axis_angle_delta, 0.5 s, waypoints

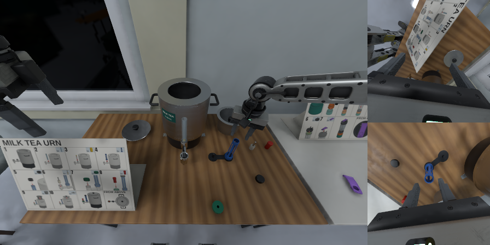R 446 -229 189, -1 0 -100, 41 91 0, 46. L 343 331 390, 0 0 -100, 94 35 0, 110. Base. Head 0 45. Camera 121 0 584, 71 1 -71, 1 -100 0

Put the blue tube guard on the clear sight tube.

right position: 0.2 0.0 -5.8; rotation: -0.11 -0.83 0.55 0.8
left position: 0.0 0.0 0.0
head: -0.1 -0.1
